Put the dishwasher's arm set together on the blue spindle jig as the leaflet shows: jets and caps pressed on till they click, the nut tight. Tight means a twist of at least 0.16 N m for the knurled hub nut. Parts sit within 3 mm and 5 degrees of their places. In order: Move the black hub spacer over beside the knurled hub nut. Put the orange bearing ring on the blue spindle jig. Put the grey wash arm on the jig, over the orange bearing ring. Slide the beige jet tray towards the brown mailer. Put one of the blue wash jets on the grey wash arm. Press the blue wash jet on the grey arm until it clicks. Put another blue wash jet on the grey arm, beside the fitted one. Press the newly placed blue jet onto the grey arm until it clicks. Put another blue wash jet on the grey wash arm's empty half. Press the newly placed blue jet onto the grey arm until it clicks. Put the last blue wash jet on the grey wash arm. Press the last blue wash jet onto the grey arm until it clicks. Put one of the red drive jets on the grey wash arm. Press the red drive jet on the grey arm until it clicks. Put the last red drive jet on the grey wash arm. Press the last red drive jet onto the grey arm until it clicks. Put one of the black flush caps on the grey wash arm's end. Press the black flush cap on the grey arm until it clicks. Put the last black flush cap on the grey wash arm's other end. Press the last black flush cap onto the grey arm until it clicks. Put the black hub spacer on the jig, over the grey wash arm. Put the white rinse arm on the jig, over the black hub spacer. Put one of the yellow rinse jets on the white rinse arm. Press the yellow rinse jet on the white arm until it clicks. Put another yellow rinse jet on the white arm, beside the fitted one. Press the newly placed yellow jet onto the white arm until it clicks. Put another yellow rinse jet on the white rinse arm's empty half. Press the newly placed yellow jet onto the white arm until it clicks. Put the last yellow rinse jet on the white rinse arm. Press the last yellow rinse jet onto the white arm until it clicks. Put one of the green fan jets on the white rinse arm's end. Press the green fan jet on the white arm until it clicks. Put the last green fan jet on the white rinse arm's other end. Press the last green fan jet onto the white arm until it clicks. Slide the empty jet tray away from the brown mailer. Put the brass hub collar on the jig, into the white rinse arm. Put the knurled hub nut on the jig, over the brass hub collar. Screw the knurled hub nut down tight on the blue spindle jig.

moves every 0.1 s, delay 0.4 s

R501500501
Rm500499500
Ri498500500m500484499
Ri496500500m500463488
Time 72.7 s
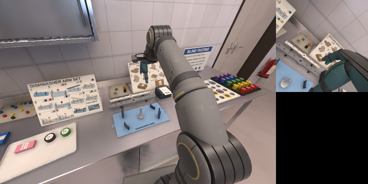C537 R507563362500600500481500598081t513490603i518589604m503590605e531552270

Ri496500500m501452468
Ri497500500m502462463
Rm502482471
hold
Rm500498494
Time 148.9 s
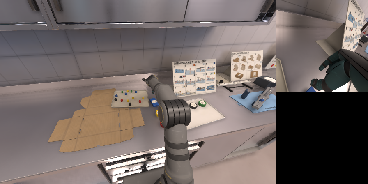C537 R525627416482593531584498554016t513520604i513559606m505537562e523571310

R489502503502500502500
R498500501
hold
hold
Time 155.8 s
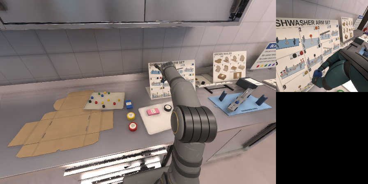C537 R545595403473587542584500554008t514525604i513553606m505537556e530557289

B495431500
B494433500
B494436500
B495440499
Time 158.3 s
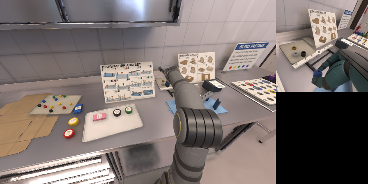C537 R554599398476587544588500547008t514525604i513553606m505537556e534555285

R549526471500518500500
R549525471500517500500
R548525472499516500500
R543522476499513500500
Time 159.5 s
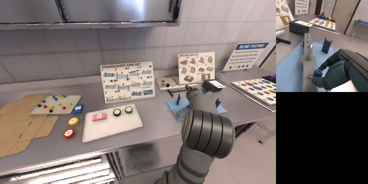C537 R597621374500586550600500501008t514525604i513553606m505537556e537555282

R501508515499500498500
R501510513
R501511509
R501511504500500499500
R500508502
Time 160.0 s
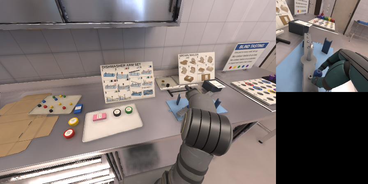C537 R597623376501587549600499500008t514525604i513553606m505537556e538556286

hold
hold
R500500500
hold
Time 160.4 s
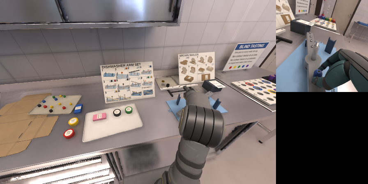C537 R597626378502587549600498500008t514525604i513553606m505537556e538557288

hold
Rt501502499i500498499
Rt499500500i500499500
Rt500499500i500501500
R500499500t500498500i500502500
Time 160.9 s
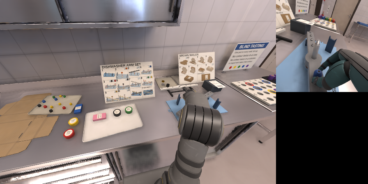C537 R597627379502587549600497500008t513525604i513553606m505537556e538557289

R500491500500500502500t500498500i500503500
R500484500501500503500t500497500i500503500
R501485500t500497500i500505500m500500501
Rt500503500i500496500m500499506
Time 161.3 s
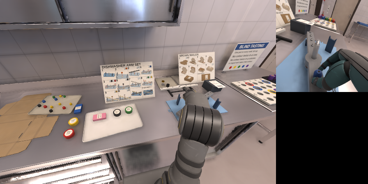C537 R597627378502587549600497500010t513523604i513554606m505537556e538557289

Rt500506500i500494500
Rt500506500i500494500
R500499500t499505500i500493500m500500502
Rt499504500i500494500
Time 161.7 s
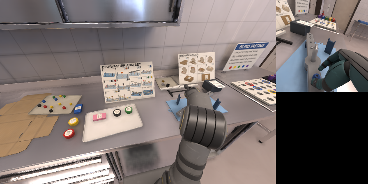C537 R597623378500587550600500500014t513521604i513558606m505537557e538556287

Rt499504500
Rt500504500
R500502501t501503499i501495498
R500504501t500502500i500499500
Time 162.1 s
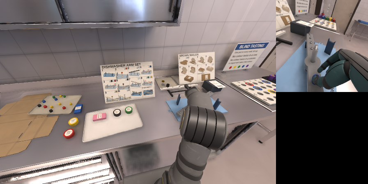C537 R597622378500587550600500500004t513527604i513551606m505536562e538556287

R500507501
R500508500
R500510500i500501500
R500513500
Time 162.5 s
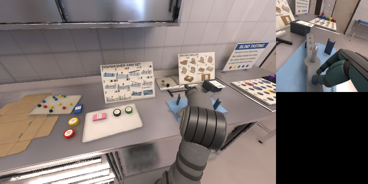C537 R597623378500587550600500500000t513531604i514545605m505536562e538556287

Ri500501500
Rt498501500
hold
Rt497501500i499500499
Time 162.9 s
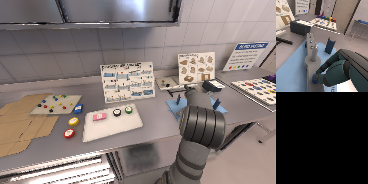C537 R598624379500586551600500500000t514532604i514546606m505536562e538556288

hold
Rt496501500
R501505502
R501497502t497504499i500497499
R501487502t498507498i501493498m500500498
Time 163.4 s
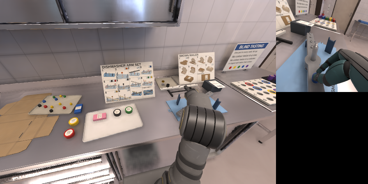C537 R597624379500586551600499501000t515532605i514548605m505536562e538556288

R501478501t499507498m500500497
R501471500t501501499i500499499m500500499
R500468500t501495501i500504501m500500502
R500474500t500490501i499510501m500500502
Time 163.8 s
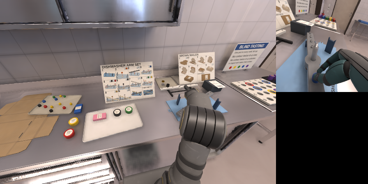C537 R597624378500586550600500500000t514533605i513548605m505536562e538556287

Rt500485501i499515501
R500493500i499511500
R500498501t500492500
hold
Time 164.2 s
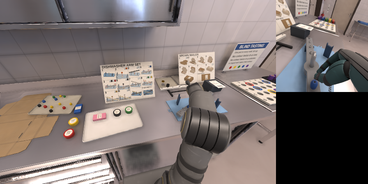C537 R597613378500587550600500500000t513532604i514548605m505537562e538555284

hold
hold
B500503500
B501509500
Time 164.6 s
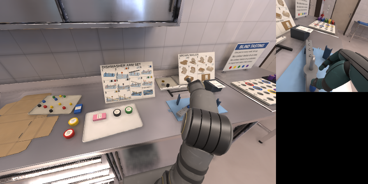C537 R597612378500587550600500500015t513520605i513559605m505537562e538555284

B501516500
B501523500
B502529500
B502535500
B503541499
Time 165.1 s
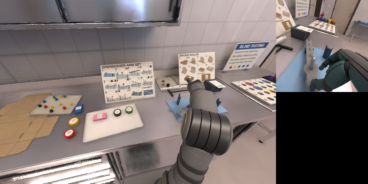C537 R597612378500587550600500500016t513520605i513559605m505537562e537555284

B503547499
B503552500
B503556500
B504560499
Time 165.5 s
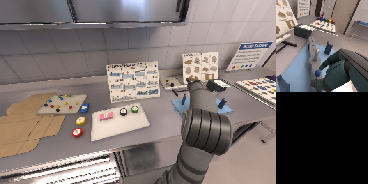C537 R597612378500587550600500500016t513520605i513559605m505537562e537555284

B504564499
B504567499
B505569500
B505571500
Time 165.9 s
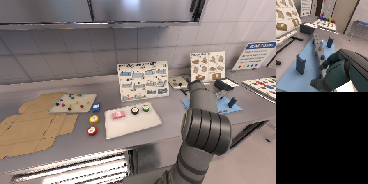C537 R597612378500587550600500500016t513520605i513559605m505537562e537555284

B504573499
B504573499
B505573499
B505573499
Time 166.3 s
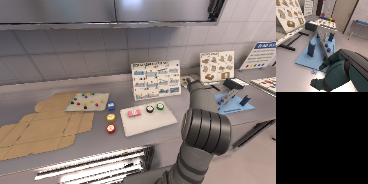C537 R597612378500587550600500500016t513520605i513559605m505537562e534555283

B504571500
B504569500
B504567499
B504564499
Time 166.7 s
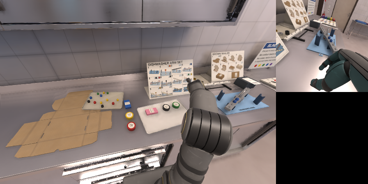C537 R597612378500587550600500500016t513520605i513559605m505537562e538555284

B504560500
B504556500
B503552499
B503547499
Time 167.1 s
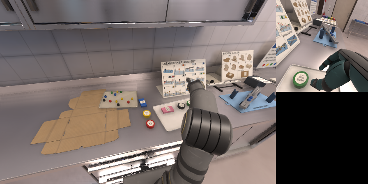C537 R597612378500587550600500500016t513520605i513559605m505537562e538555284

B503541500
B502535500
B502529500
B501523500
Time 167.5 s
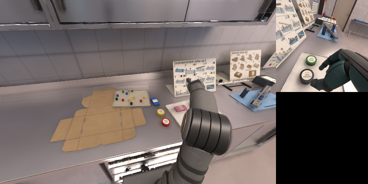C537 R597612378500587550600500500016t513520605i513559605m505537562e536555283

B501517500
B501510500
hold
hold
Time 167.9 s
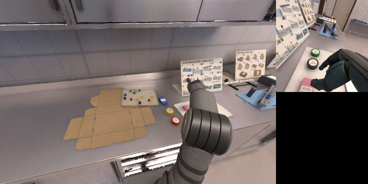C537 R597612378500587550600500500016t513520605i513559605m505537562e537555284

hold
hold
R488502506500498500500
R476505513500495500500
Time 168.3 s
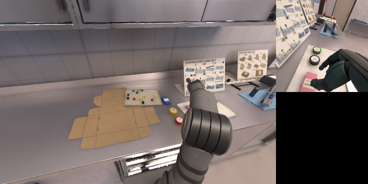C537 R597612378500587550600500500016t513520605i513559605m505537562e538555284

R460509521499491500500
R449511526499487499500
R443512529498484499500
R441513530499482499500
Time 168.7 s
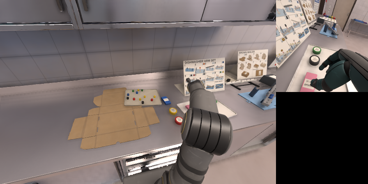C537 R597612379500587550600500501016t513520605i513559605m505537562e537555284

R441513530499481500500
R441513530499480500500
R441513531498479499500
R441513531498479499500
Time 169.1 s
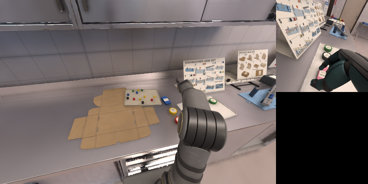C537 R579616388493587548599499516016t513520605i513559605m505537562e535556286

R440513531498478499500
R441513530499478500500
R441512531499478500500
R441512531499479500500
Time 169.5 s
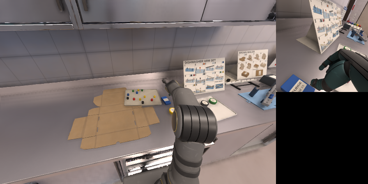C537 R558620398483588543592499539016t513520605i513559605m505537562e533558292

R441513531499480500500
R441513531499481500500
R441513530499482499500
R442512530499484499500
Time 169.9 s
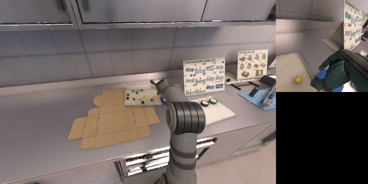C537 R541624407475589537581499558016t513520605i513559605m505537562e532561297

R449511526499487500500
R458509521500490500500
R474505513
hold
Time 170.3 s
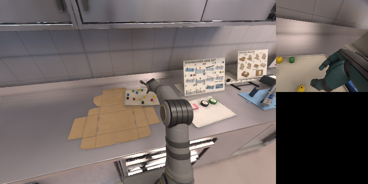C537 R520629417468590529566500575016t513520605i513559605m505537562e530567307

R497500502500499501500
hold
hold
hold
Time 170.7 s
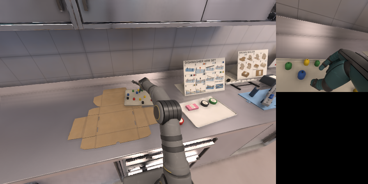C537 R505632425465591523555500583016t513520605i513559605m505537562e527576315

R494503504
R488506508
R484512510500500499500
R485515510
